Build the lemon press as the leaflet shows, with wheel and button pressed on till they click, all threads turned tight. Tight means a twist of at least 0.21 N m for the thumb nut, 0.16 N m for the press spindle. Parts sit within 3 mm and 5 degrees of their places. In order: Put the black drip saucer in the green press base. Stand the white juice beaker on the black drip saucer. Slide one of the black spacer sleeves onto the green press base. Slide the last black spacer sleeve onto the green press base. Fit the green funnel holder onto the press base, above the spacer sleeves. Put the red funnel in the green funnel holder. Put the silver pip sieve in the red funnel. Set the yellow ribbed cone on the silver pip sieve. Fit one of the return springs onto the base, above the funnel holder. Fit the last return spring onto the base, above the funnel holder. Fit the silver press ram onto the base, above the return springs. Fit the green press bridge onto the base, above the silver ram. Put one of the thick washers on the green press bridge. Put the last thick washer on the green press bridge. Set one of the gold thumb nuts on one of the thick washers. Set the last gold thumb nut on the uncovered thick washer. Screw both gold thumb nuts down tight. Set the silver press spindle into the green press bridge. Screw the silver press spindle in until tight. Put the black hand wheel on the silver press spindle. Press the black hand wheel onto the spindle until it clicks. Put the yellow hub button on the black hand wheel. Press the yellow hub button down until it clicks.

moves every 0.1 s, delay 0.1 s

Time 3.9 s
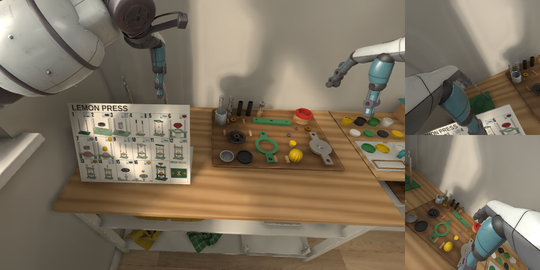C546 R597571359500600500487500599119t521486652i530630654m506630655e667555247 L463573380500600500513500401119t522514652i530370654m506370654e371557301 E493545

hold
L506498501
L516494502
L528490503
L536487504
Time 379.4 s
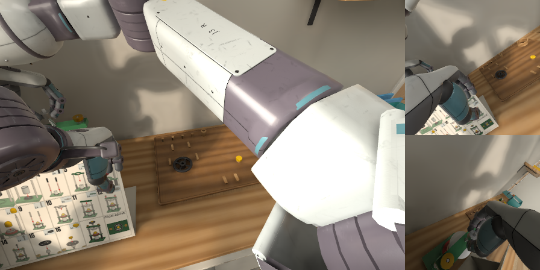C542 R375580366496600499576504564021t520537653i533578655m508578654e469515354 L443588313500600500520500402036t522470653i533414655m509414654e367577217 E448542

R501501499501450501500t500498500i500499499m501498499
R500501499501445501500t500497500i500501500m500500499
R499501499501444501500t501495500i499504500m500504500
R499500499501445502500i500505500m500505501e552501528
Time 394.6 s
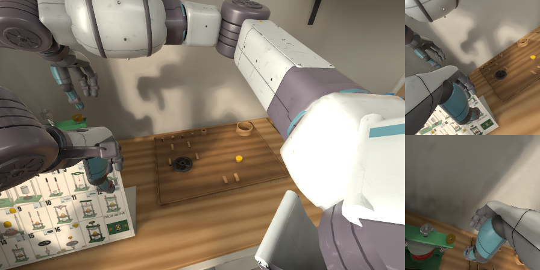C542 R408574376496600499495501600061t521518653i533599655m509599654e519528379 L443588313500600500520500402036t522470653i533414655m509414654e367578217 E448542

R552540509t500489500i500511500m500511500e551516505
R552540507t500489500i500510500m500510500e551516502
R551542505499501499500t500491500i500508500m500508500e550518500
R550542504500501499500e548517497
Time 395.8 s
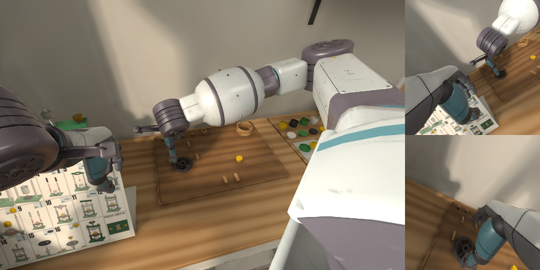C542 R470632378499600500498500600096t521500653i534616655m509616654e579549376 L443588313500600500520500402036t522470653i533414655m509414654e367578217 E448542

R511531495e502506499
R505524498
R501515500
R499507500
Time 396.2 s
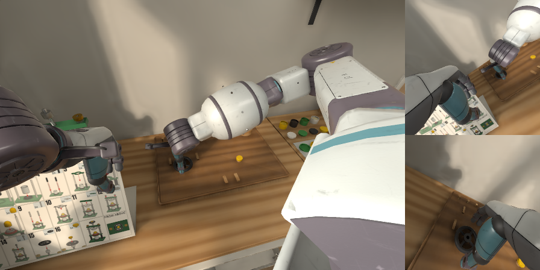C542 R474644376500600500498500600096t521500653i534616655m509616654e581552375 L444588313500600500520500402036t522470653i533414655m509414654e367578217 E448542

R500502499
hold
hold
hold
R499505504
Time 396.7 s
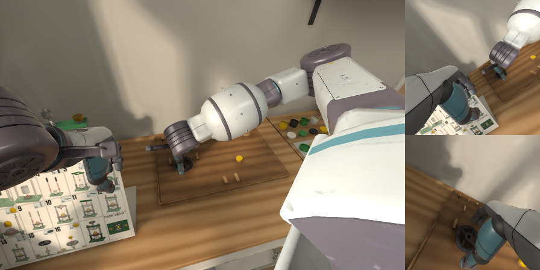C542 R474645376500600500498500600096t521500653i534616655m509616654e580553375 L443588313500600500520500402036t522470653i533414655m509414654e367578217 E448542

R499510506501499500500
R499513504
R500514502t500502500i500499500m500498500
R500512501t500506500i500496500m500494500
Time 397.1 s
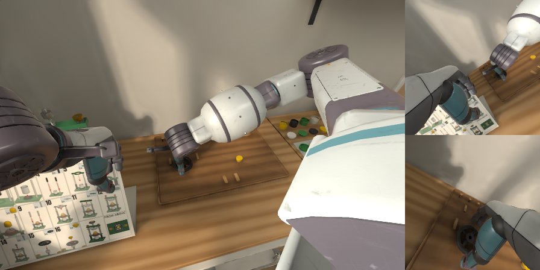C542 R474649377500600501497499600096t521500653i534616655m509616654e580554375 L443588313500600500520500402036t522470653i533414655m509414654e367578217 E448542

R500509500t500509500i500492500m500491500
Rt500511500i500490500m500490500
Rt500511500i500490500m500490500
Rt500501500i500501500m499500500
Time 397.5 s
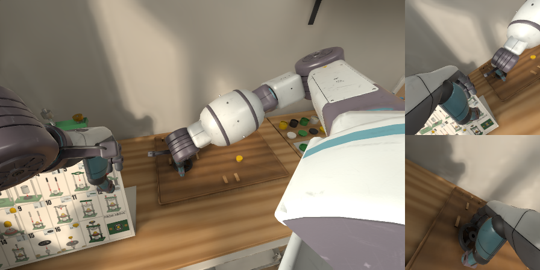C542 R474653378500600501497499600080t521507653i534608655m509608654e578555375 L443588313500600500520500402036t522470653i533414655m509414654e367578217 E448542

Rt500506500i499500500m499499500
Rt501511500i500497500m500496499
Rt501514500i500494500m500493499
hold
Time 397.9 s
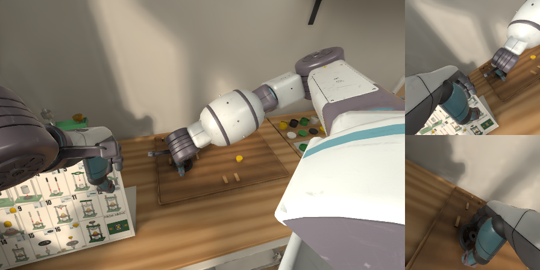C542 R474653378500600501497499600079t522509653i534608655m509608654e578555375 L443588313500600500520500402036t522470653i533414655m509414654e367578217 E448542

Rt500514500i499493500m500492499
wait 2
R500492500
R499484500
R496475502
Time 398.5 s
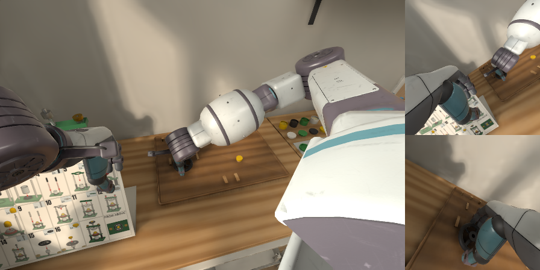C542 R474651378500600501497499600078t521509653i533607655m509607654e579555375 L444588313500600500520500402036t522470653i533414655m509414654e367578217 E448542

R491468504e501489501
R482460507500499500500e494488503
R473455510500497500500e488488505
R465453510500494500500e483487507
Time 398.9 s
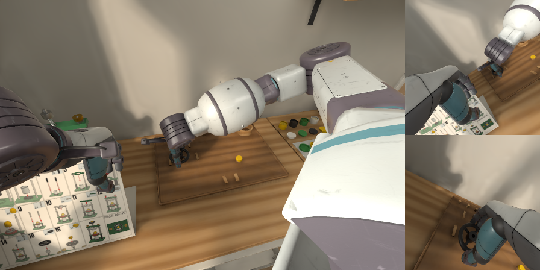C542 R469638379499600501496499600078t521509653i533607655m509607654e579551376 L443588313500600500520500402036t522470653i533414655m509414654e367578217 E448542

R460451509500492500500
R458451506500491500500
R457451504500490500500
R456453501500489500500e470484507
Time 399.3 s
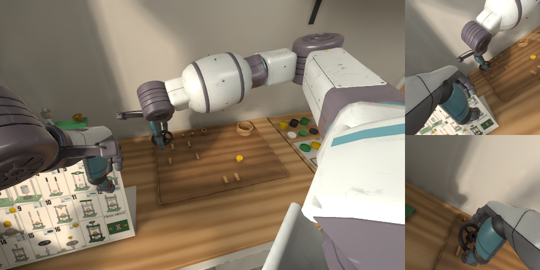C542 R453616383499600501486499599078t521509653i533607655m509607654e570545378 L444588313500600500520500402036t522470653i533414655m509414654e367577217 E448542

R455453499500489500500e468482506
R454454496500489501500e467484505
R454455494500488501500e464483503
R454458492500488500500e464485503
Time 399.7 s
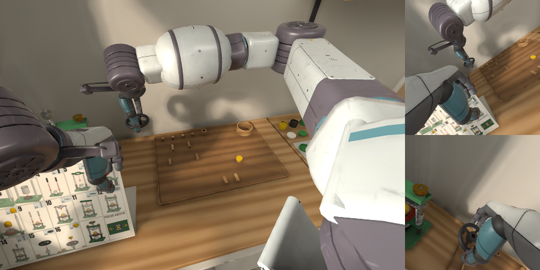C542 R434596382500600500470500595078t521509653i533607655m509607654e556538381 L443588313500600500520500402036t522470653i533414655m509414654e367577217 E448542

R452455490501489501500e461481501
R452462487500489500500e460484500
R449459486500489501500e456482497
R448468484500490500500e453484495
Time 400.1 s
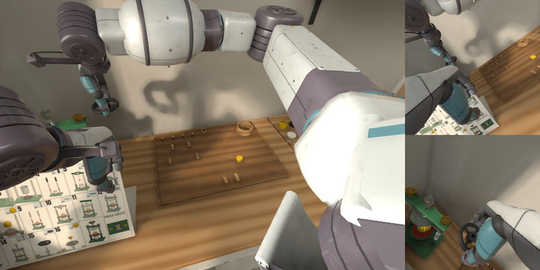C542 R413577378500600500453500588078t521509653i533607655m509607654e538530381 L444587313500600500520500402036t522470653i533414655m509414654e367577217 E448542

R446468483501491501500e453484493
R448479482500492501500e452489491
R451487484500494501500t499514500e455493490
R459494488501496501500e464497491
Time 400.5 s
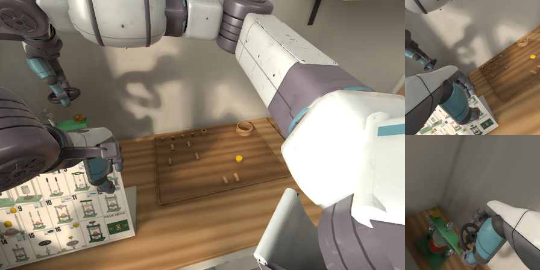C542 R390565371500600500441500581078t521509653i533607655m509607654e517525379 L443589313500600500520499402036t522470653i533414655m509414654e367578217 E448542

R469506492500498501500e473502493
R482511496
R493513499
R500510500
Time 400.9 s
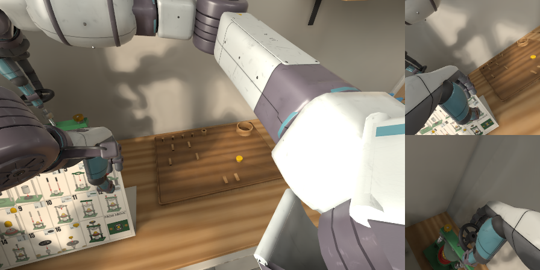C542 R376565367500600500438500579078t520509653i533607655m509607654e504524375 L443588313500600500520500402036t522470653i533414655m509414654e368578217 E448542

hold
hold
hold
hold
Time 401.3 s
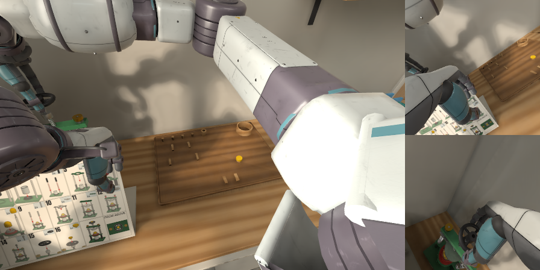C542 R376568366499600500438500579078t520509653i533607655m509607654e504526375 L443588313500600500520500402036t522470653i533414655m509414654e367578217 E448542

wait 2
R499501500
R499502500500499499500
R499502500
R499501500
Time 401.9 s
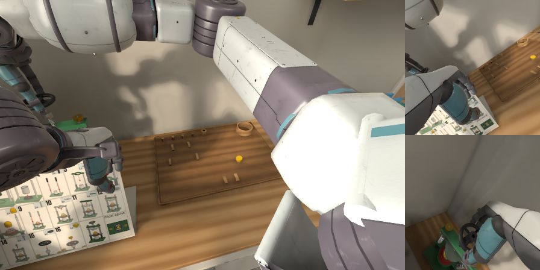C542 R375569367500600500438500578078t520509653i533607655m509607654e504526375 L443588313500600500520500402036t522470653i533414655m509414654e367578217 E448542

R500504500
R500508500
R500510500
R500508500
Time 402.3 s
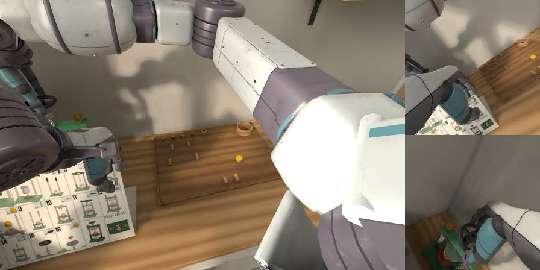C542 R375570367500600500438500578078t520509653i533607655m509607654e504527375 L443588313500600500520500402036t522470653i533414655m509414654e367578217 E448542

R500505500
Rt501514500
hold
hold
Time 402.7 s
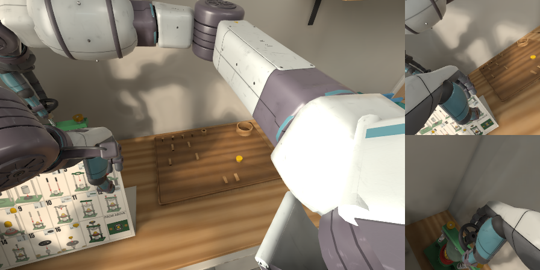C542 R375573367500600500438500578078t520509654i533607655m509607654e504528376 L443588313500600500520500402036t522470653i533414655m509414654e367578217 E448542

R501503500500501500500
R501505499t501510500i499495500m500494500
Rt500504500i500498500m500498500
Rt499500500i500501500m500501500
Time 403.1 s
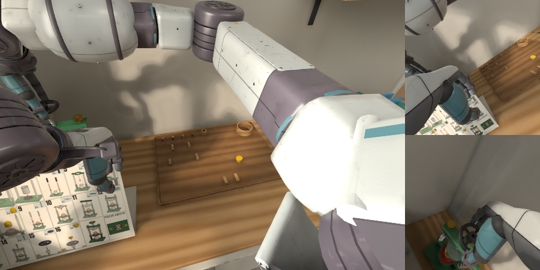C542 R375574366500600500438500579078t521509654i533607655m509607654e504529376 L443588313500600500520500402036t522470653i533414655m509414654e367578217 E448542

Rt500499500
Ri500501500m500501500
Rt500499500i500501500
Rt500497500i500503500m500503500
Rt500494500i500505500m500506500
Rt500496500m500505500
Ri500502500m500502500
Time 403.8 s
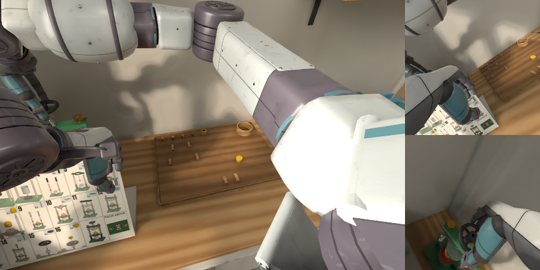C542 R375574366500600500438500579090t521503654i534613655m509613654e504529376 L443588313500600500520500402036t522470653i533414655m509414654e367578217 E448542

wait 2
R500496500501500501500
R500491501
R500488501e500492499
R500488500i500499500m500498500e501491499
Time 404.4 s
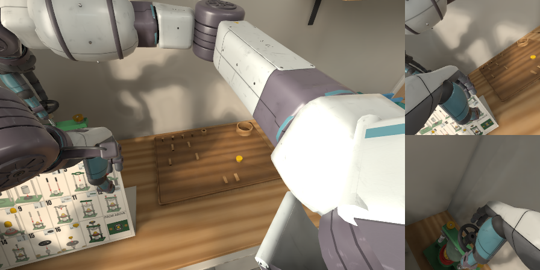C542 R375572366499600501438499579091t521503654i534614655m509614654e504528376 L443588313500600500520500402036t522470653i533414655m509414654e367578217 E448542

R500491499t501503500i500495500m500495500
R500494500t501507500i500492500m500492500
Rt500510500i500490500m500490500
Rt500510500i500490500m500489500
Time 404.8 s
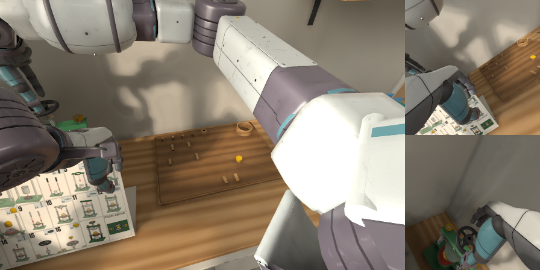C542 R375568367499600501438499579083t521506654i534609655m509609654e504526375 L443588313500600500520500402036t522470653i533414655m509414654e367578217 E448542

Rt500503500i500495500m500495500
Rt500502500i500495500m500495500
Rt500502500i500495500m500495500
Rt500503500i500495500m500495500
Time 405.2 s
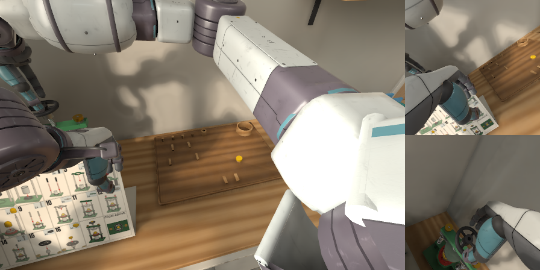C542 R375568367499600501438499579066t521513654i534600655m509600654e504526375 L443588313500600500520500402036t522470653i533414655m509414654e367578217 E448542

Rt500504500i500495500m500495500
Rt500504500i500495500m500495500
Rt500504500i500495500m500495500
Rt500505500i500495500m500495500
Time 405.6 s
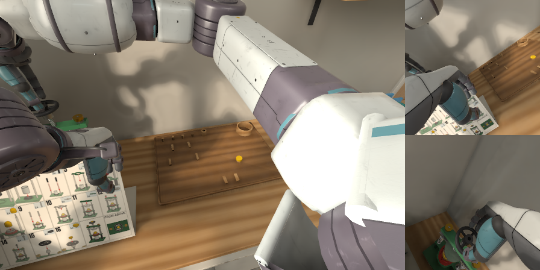C542 R375568367499600501438499579055t521517654i534593655m509593654e504526375 L443588313500600500520500402036t522470653i533414655m509414654e367578217 E448542

Rt500505500i500495500m500495500
Rt500505500i500494500m500495500
Rt500506500i500494500m500495500
Rt500506500i500494500m500495500
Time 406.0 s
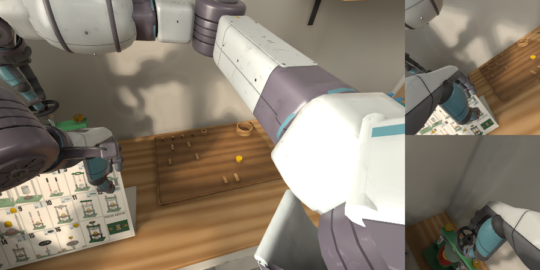C542 R375568367499600501438499579043t522523654i534586655m509586654e504526375 L443588313500600500520500402036t522470653i533414655m509414654e367578217 E448542

Rt500506500i500494500m500495500
Rt500506500i500494500m500495500
Rt500506500i500494500m500495500
Rt500506500i500494500m500495500
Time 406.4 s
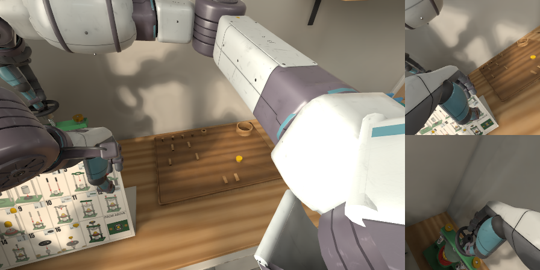C542 R375568367499600501438499579029t522530654i534578655m509580654e504526375 L443588313500600500520500402036t522470653i533414655m509414654e367578217 E448542

Rt500506500i500494500m500495500
Rt500506500i500494500m500495500
Rt500506500i500494500m500495500
Rt500506500i500494500m500495500
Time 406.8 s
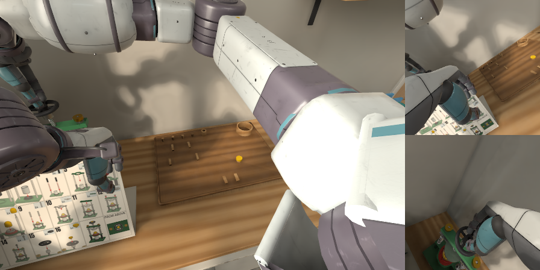C542 R375568367499600501438499579014t522538654i534571655m509574655e504526375 L443588313500600500520500402036t522470653i533414655m509414654e367578217 E448542

Rt499506500m500495500
Rt499506499i500497499m500495500
Rt500507500m500496500
R500502500t500506500m500497500
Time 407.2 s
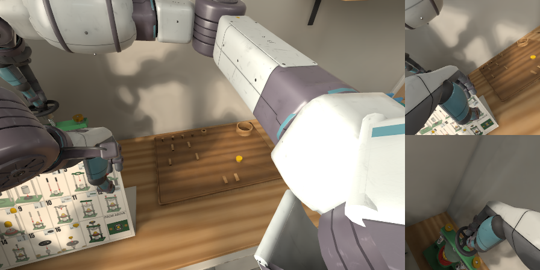C542 R375568367499600501438499579000t521545654i534565655m509567655e504526375 L443588313500600500520500402036t522470653i533414655m509414654e367578217 E448542

R500504500t500503500m500499500
R500505500t501509497i499496499m500495498
R500506500t502517494i498492497m499492496
R500506500t504529487i496484494m498485492
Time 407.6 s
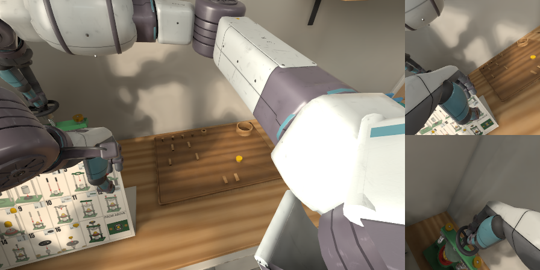C542 R375570367499600501438499579000t521551653i534564654m509564655e504526375 L443588313500600500520500402036t522470653i533414655m509414654e367578217 E448542

R499508501t503523490i497487495m499489494
R499510501t502518493i497491497m500492496
R499512502t502513495i497494498m500496498
R499515502t501509497i498496499m499497499
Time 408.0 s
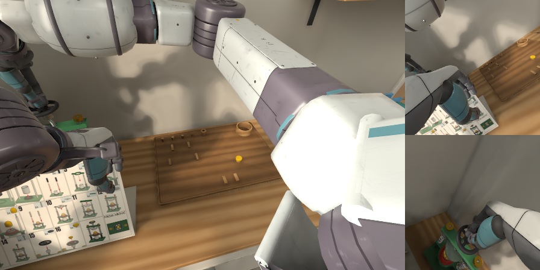C542 R375570367499600501438499579000t521552653i534561654m509561653e503527376 L443588313500600500520500402036t522470653i533414655m509414654e367578217 E448542

R500517502t501505499i500499500m500499500
R500519502t501505499m501500500
R500520502t501502500i501504501m501503501
R499520502m500504501
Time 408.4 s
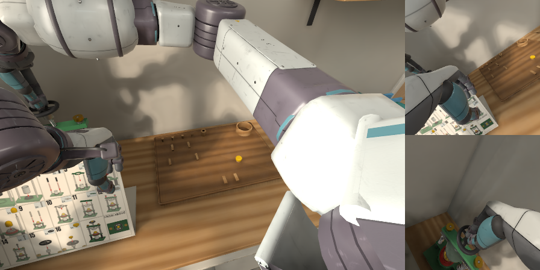C542 R375570367498600501438497579000t521549654i533559654m509560653e503528376 L443588313500600500520500402036t522470653i533414655m509414654e367578218 E448542

Ri501505500
Rt501504499i500504501m500502501
R500520502t501507498i500502500m500499500
R500517502t502509497i499500500m500498500
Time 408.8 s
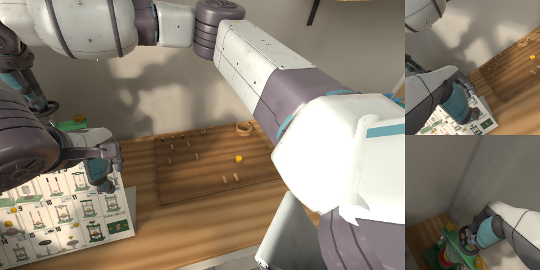C542 R374570367497600501438497579000t520549654i533561653m508562653e503528376 L443588313500600500520500402036t522470653i533414655m509414654e367578218 E448542

R500501502500500499500t502509497
R501484501500501500500t502515495i499494499m500493498e502489499
R505472502500501501500i499492498e505483499
R512469500t501506498i500499499m500499499
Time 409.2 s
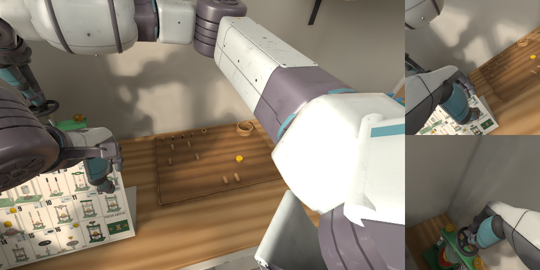C542 R376566366497600501439497579000t521551653i533562654m509562654e505526375 L444588313500600500520500402036t522470653i533414655m509414654e368578217 E448542

R528480500t501500500i500503500m500503500
R542488502
R554500506500501499500t500494500i501507501m500507501e550502511
R560509508t500484501i501516502m501516501e558505510
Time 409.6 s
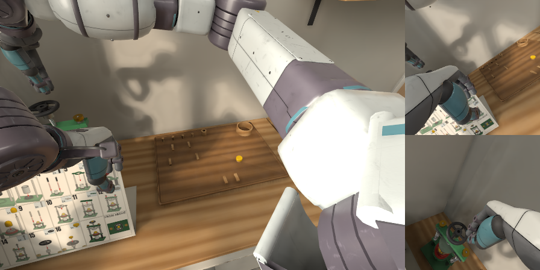C542 R389558367496600502439496579000t521550653i534564654m509564654e515523378 L443588313500600500520500402036t522470653i533414655m509414654e367578217 E448542

R563515507499501499500t500478500i501523501m500521500e561511508
R562517507499501499500t500482500i499518500m500518500e562513505
R561523507i499510499e560515501
R560525508499501499500e560516497
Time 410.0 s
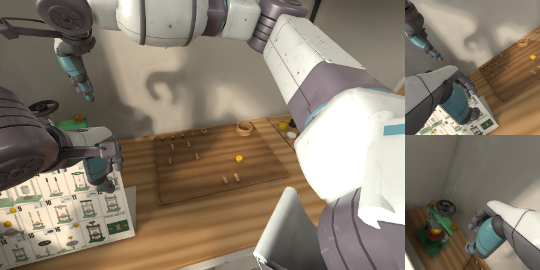C542 R416564370496600502440496580038t521529654i534587655m510587655e540526381 L443588313500600500520500402036t522470653i533414655m509414654e367578217 E448542

R559528510499502499500e563516494
R558530510
R557531510499501498500
R555530510499502499500
